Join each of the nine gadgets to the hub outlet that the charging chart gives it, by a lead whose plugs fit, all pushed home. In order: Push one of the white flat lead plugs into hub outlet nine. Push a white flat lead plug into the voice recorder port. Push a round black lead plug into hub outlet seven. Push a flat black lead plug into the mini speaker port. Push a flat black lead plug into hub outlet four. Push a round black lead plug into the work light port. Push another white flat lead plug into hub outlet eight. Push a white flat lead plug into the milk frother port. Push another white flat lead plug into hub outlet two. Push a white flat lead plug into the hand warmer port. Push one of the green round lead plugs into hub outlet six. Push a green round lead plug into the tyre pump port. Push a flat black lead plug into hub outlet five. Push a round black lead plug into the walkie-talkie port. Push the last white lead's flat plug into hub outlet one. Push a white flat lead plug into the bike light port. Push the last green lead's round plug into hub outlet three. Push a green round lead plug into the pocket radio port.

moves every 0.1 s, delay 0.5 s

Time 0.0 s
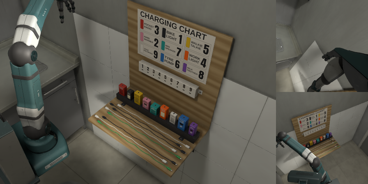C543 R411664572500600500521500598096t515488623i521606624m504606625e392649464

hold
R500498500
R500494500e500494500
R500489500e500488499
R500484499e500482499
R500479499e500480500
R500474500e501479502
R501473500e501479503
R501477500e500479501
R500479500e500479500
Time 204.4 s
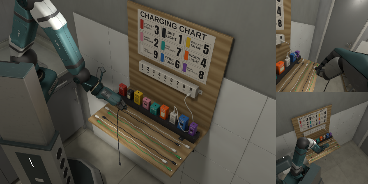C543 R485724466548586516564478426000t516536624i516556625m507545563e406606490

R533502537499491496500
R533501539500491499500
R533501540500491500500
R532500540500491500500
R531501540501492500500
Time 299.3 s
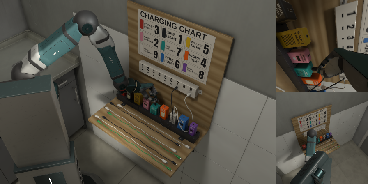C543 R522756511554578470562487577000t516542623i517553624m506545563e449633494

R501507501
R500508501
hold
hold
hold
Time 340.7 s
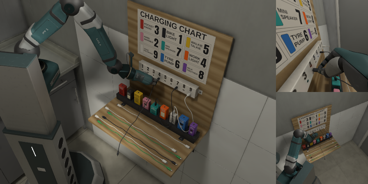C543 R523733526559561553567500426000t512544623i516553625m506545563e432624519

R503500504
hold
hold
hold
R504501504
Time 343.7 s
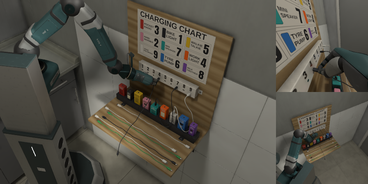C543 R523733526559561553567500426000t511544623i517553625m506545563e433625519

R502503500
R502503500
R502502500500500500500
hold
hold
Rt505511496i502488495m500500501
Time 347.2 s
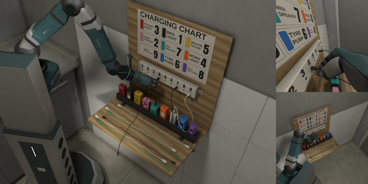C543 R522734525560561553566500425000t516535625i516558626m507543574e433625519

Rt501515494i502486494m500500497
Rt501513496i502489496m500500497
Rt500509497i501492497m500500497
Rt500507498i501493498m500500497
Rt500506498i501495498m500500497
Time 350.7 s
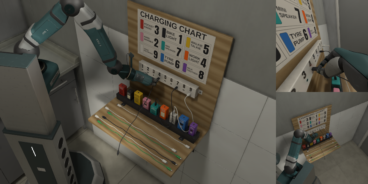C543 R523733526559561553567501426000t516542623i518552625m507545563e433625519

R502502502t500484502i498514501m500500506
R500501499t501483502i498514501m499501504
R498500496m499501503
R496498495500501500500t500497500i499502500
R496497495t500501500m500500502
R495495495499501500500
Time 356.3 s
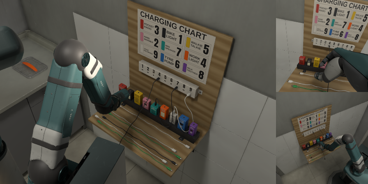C543 R476734490478583552579483560015t515526625i515568626m506543574e454616411

B439496561
B442496556
B445497554
B448497550
R500500500 B451497547
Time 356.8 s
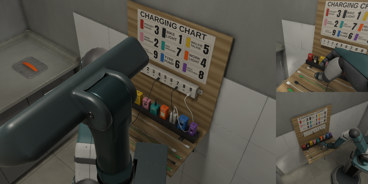C543 R474734482465583544559483579015t515526625i515568626m506543574e475616401

B455498543
B459498538
B462499535
B466499531
R500500501 B471499527
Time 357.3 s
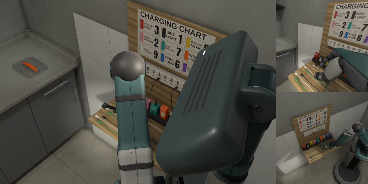C543 R475734476456583535540483590015t515526625i515568626m506543574e494616397

B475499523
B479500518
R501500500 B483500515
R501500500 B487500512
B491500508
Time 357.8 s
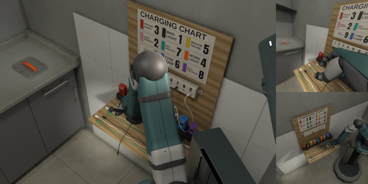C543 R477734472451583527525483595015t515526625i515568626m506543574e508615397

B496500505
hold
hold
R496509497501495494500 B500500500
R493520494502489488500
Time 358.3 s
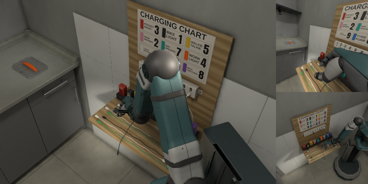C543 R479734471449583524518483597015t515526625i515568626m506543574e515616398

R488532492504483481500
R484541489505478476500
R482545487506475474500
R482546486506473474500
R482546485507473475500
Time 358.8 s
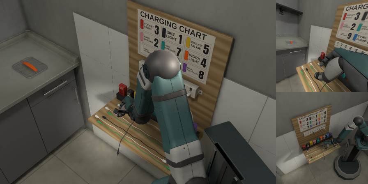C543 R478735471451584523515482597015t515526625i515568626m506543574e515616399

R482546485507472476500
R482547484507471476500
R483545484507472477500
R487537487507477482500
R490527490505483487500
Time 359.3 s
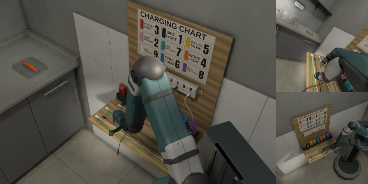C543 R472757465483597517466477591015t515526625i515568626m506543574e506628408

R494514494502491493500
R498504497501497498500
R499499499
hold
hold
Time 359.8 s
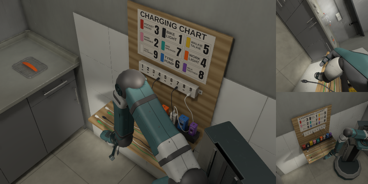C543 R465780458512595529421491560015t515526625i515568626m506543574e493645414

hold
hold
R501500500
hold
hold
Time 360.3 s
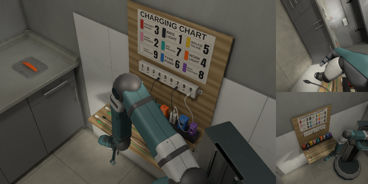C543 R464784457515593533415495553015t515526625i515568626m506543574e491648414

hold
R502506499501499500500
R504513498503498500500
R506521497505497500500
R508526496507497500500
R509529495507497499500
R509527497507497499500
R509521503506498499500
R509513509504499498500
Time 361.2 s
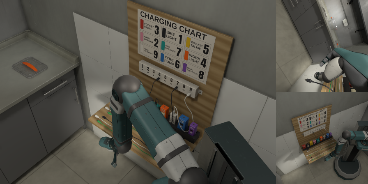C543 R465787456515592536415494552015t515526625i515568626m506543574e491651415

R508506513503500498500
R507503512502501498500
R508502508
R508502502500501499500
R507501500
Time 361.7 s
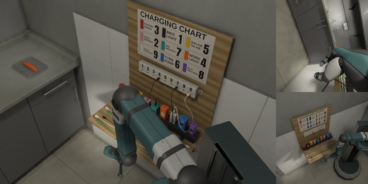C543 R470800457514587547412490547014t515526625i515568626m506543574e490666420

R505500499
hold
R501500500500500500500
hold
hold
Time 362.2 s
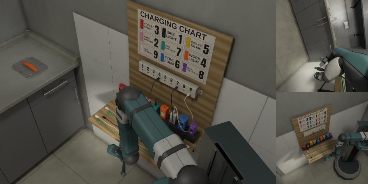C543 R474802461517586548412491547014t515526625i515568626m506543574e492669422

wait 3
R499498501498502501500
R497497503495504503500
R496496504493506503500
R496497504493505503500
R497498503496503502500
hold
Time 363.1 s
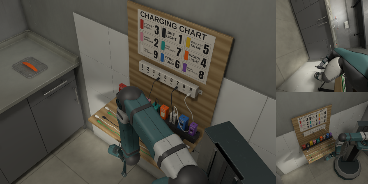C543 R475802460518586548413491548014t515526625i515568626m506543574e493669423

hold
hold
Rt500505500i500495500
hold
Rt500505500i500494500
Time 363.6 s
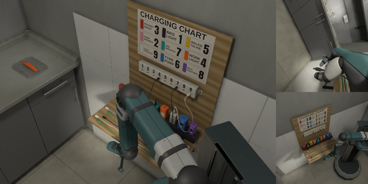C543 R473801462517591538417492555014t515526625i515568626m506543574e493666422

Rt500505500i500494500
Rt500505500i501494500
Rt500505500i501494500
Rt500505500i501494500
Rt500502499i500497499
Rt500506498i501493497m500500499
Rt500510496i501490495m500500497
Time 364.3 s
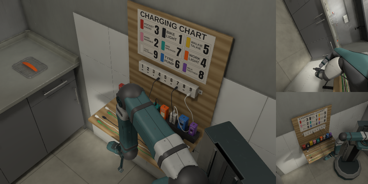C543 R473801462517591538417492555005t515532625i516561626m506543574e493666422

Rt501511496i502490496
Ri502490497m500500497
Rm500500497
Rm500500497
Ri501489496m500500497
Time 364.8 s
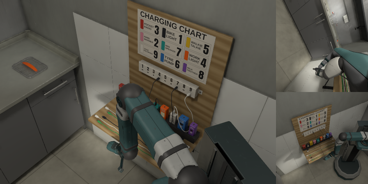C543 R473801462517591538417492555000t515535625i516557626m506543574e493666422

hold
Rm500500497
hold
Rm500500497
hold
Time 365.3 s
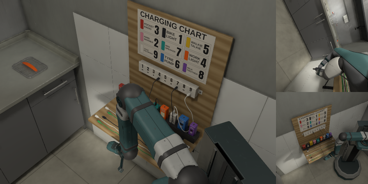C543 R473801462517591538417492555000t516537624i517557626m506543569e493666422

hold
R499496498m500501498
R498491497
R497485496499500501500
R497481495
R496475496
R497470496
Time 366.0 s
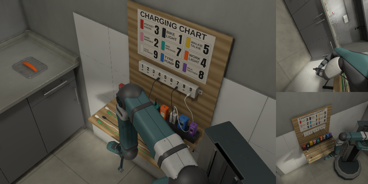C543 R473801462517591538417492555000t515536624i516556626m506544564e493666422

R499465497
R501461500500500500500
R506458506501501500500
R512458511502502499500
R519459517504502498500
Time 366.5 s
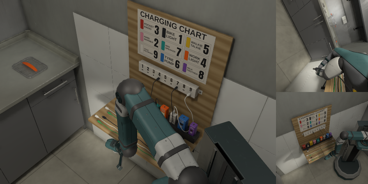C543 R471792460516591538417492555000t515536624i516556626m506545563e493657420

R525461522505503497500
R527462524505503497500
R526463523505503497500
R522470519505503498500
R517478515504502498500
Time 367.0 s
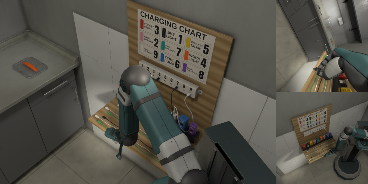C543 R473771461516591539417491556000t516536624i516556626m506545563e499638413

R510489508
hold
R501500501
hold
hold
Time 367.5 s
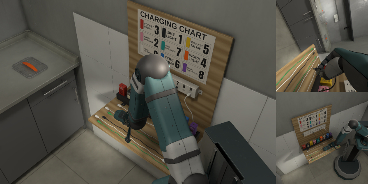C543 R486752473522586546420489559000t516536624i516556626m506545563e511625407

hold
hold
B502500496
B508500486
B517500472
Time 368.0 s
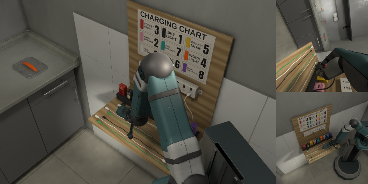C543 R488749475524585547420489559000t516536624i516556626m506545563e512623406

R499500500 B525499458
R500500500 B532498445
B538498436
B542497432
R499500500500500500500 B544497427
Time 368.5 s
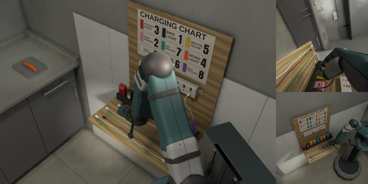C543 R490749476525585547422489561000t516536624i516556626m506545563e512623406

R500500500 B544497428
B541497432
B537498437
B531498448
B525499459
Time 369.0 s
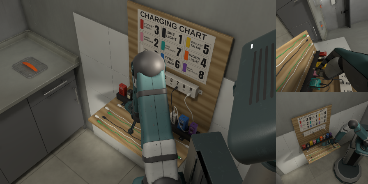C543 R500749481535585540438489578000t516536624i516556626m506545563e507623408

R500500500 B516499473
B507500488
R500500500
hold
hold
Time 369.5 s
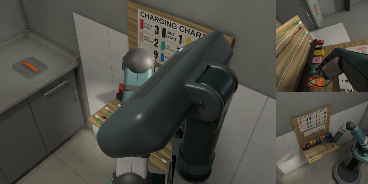C543 R511749485543585530457490590000t516536624i516556626m506545563e501623412

hold
R507497505501500499500 B500500500
R516493511502501498500
R524490518503502496500
R530488522503502495500
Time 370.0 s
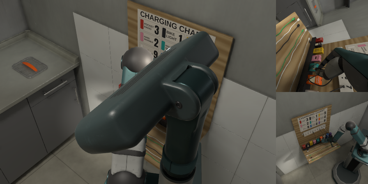C543 R512749485544585529460489591000t516536624i516556626m506545563e499623413

R533486525504502494500t500509498i502489496
R533487524504502494500
R526499518503501495500
R517511512502501496500
R509515506
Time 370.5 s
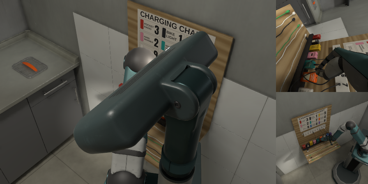C543 R519746491548582531461488591000t516536624i516556626m506545563e501623413

R503513502
R500507499
hold
R500500500
hold
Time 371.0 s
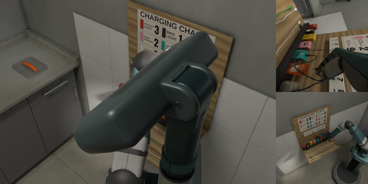C543 R533745501555576534462487592000t515536625i516556625m506545563e507628416

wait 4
R500505500498499499500t501512496i502487495
R501510499497499499500t501513495
R501510499
R500506500
R500503500t501512496
R500503500
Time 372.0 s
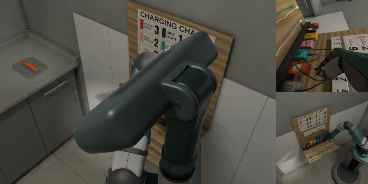C543 R533748501556576534462487592000t515536625i516556625m506545563e508631418

hold
hold
hold
R499502499t502513496i503486495
R499503499
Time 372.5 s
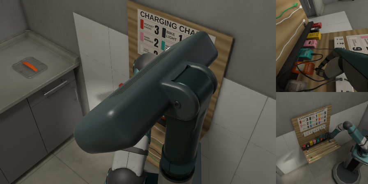C543 R534751501556576532461489592000t515536624i516556625m506545563e508633420

R499504499i502485494
R500504499
R500504499
R500503499499500500500
hold
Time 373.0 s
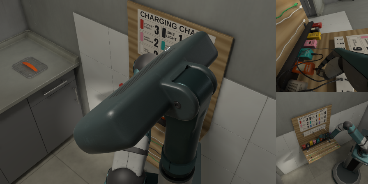C543 R533752501556576533461489592000t515536624i516556625m506545563e508633420

hold
R501503501t503516495i503483493
Rt504519493i504480491
R501503501
hold
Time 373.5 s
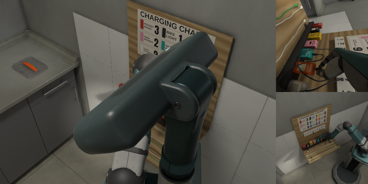C543 R533752500556576533461489591000t514537624i516556625m506545562e508633421

Ri504480491
R501502500
hold
hold
hold
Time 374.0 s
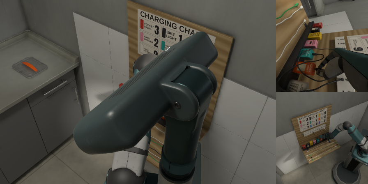C543 R533752501556576532461490592000t515537624i516556625m506545562e508634421

R500503501
R500504501
R501505500
R501506500
hold
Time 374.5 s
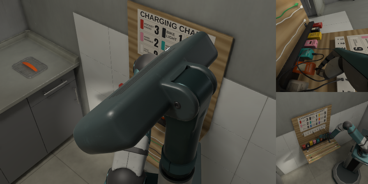C543 R534752501556576532461490592000t515537624i516556625m506545562e508634421

R500505500
hold
hold
R500506499
R499507499
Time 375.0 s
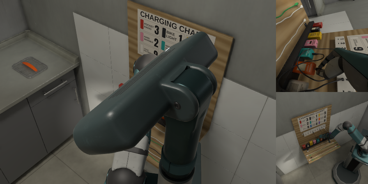C543 R534753501556576532461490592000t514537624i516556625m506545562e509634421

R499508499t506519492
R500509499
hold
hold
hold
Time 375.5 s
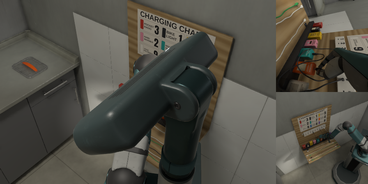C543 R534753501556576533461489592000t514537624i516556625m506545562e509634421

hold
hold
hold
hold
hold
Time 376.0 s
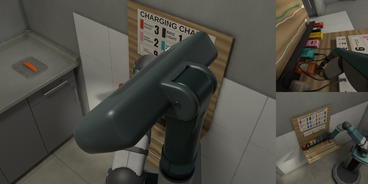C543 R533755501556576532461490592000t515538623i516556625m506545562e509635422

R500503500
R500502502
R501501503
hold
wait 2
Rt504514495i503485494
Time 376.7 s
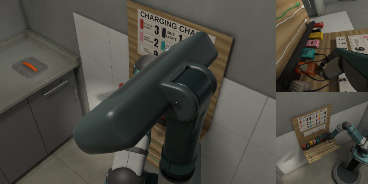C543 R533754501556576532461490592000t515537623i516556625m506545562e509635422

Rt501505499i501495499
Rt500499500i499501500
Rt500497500i499503500
Rt500496500i499504500
Ri500503500
hold
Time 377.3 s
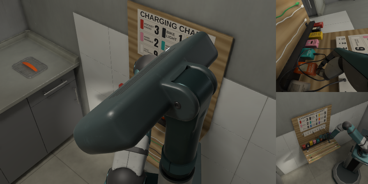C543 R534754501556576532461490592000t515537623i517556625m506545562e509635422

Ri500502500m500500502
Ri499502500
Rt500499501i499502500m500499507
Rm500499504
R500496500i500501500m500499507
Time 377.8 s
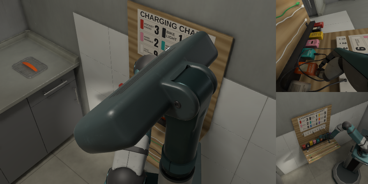C543 R534755501556576532461490592006t515532624i516560626m506545562e509635422

R500492499m500500505
R501490499m500500505
R501491499
R501490500
R501491500
R501494499
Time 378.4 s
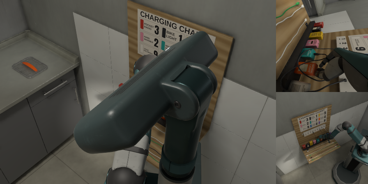C543 R534754501556576532461490592007t515531625i515563626m506543569e509635422

hold
R500500500
hold
hold
hold
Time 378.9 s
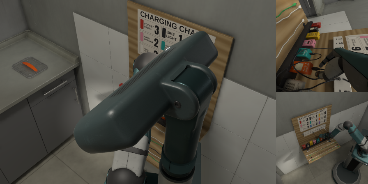C543 R534749501556576532461490592007t515531625i516563626m506543574e508631419

R499501500t500506500i500495500
R499501501
Rt500506500i500494500
Rt501505499i501495499
R500500500t501512496i502488496m500500498
Rt500501500i500499500m500500501
R500501500t500498501m500500501
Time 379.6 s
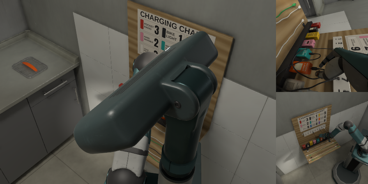C543 R534749501556576532461490592004t515534625i515561626m506543574e508631419

R500501500
R500502500t500499500i500501500
R500502500t500499500
R500502500i500499500
Ri500499500
